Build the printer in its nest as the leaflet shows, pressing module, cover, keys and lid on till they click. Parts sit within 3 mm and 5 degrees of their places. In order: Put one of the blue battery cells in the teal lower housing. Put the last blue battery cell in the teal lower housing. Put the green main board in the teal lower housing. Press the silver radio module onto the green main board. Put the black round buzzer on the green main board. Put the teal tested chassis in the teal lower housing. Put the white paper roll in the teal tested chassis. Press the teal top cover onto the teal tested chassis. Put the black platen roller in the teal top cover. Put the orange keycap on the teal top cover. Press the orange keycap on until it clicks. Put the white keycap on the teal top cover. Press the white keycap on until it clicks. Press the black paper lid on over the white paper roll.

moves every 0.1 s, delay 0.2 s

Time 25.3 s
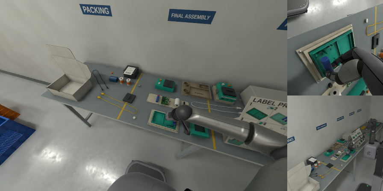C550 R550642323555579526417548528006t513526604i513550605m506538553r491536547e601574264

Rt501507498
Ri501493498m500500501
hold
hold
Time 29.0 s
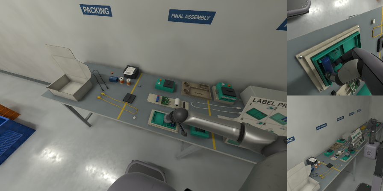C550 R549648324554580526416548525006t513525604i513549605m506538553r491536547e599576266

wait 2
R499500500
Rt502513497i502490497
Rt500504499i500497499
Rt500499500i500501500
Rt500498500i500502500
Rt500498500i500502500
hold
Rt500499500
Ri499503500
R499497500
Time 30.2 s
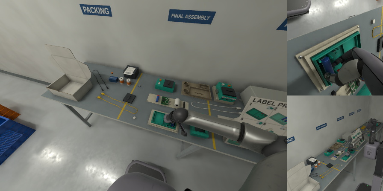C550 R549648324554580526416548525010t512521604i513551605m506538553r491536547e599576266

R500487500t500502500
R499474502500500501500
R496459510501500504500t500501500i500502500m500499504r500499504
R492454521502500507500i500502500e499484501
R485465540504500511500m500499507r500499505e492495512
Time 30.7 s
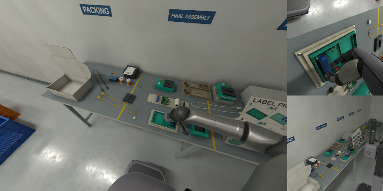C550 R548641325553581527415547525010t513523604i513554605m506537553r492535548e600572265

R479482555505501515500r500499504
R475495565506501518500m500501503r500499504
R474498568507501519500m500500502
R474499568507501519500e471520532
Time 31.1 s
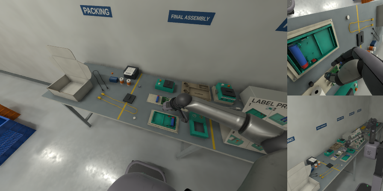C550 R542633342539587531409531528010t513523604i513556605m506536560r492534554e596572271

R475501566507501519500m500500502e469524530
R478508558506501517500e468528527
R482515547505501513500e470527521
R489520528504500508500
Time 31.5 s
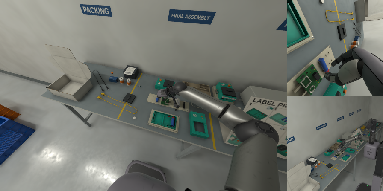C550 R533633365519591537405507531010t513523604i513556605m506536562r492534555e585579282

R494521512
R498514502
hold
hold
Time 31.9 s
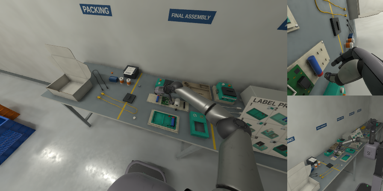C550 R530639373513591540405500531011t513523604i513556605m506536562r492534555e580584285

hold
R499508500t500497500i500503500
R499516500
R499521499500501499500
R499520499
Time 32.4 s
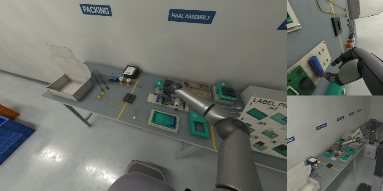C550 R530641373513591540405500531013t512521604i513557605m506536562r492534555e579586285

R499516499
R499512499
hold
hold
